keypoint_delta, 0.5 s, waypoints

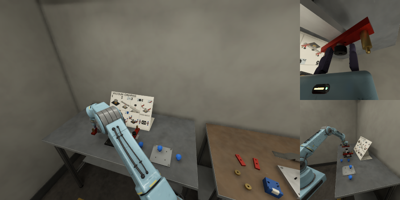R -416 620 673, -27 93 25, -67 0 -74, 44. Base. Camera 747, 0 50 87, 100 0 0

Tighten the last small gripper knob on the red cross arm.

R528500531427500445527498413
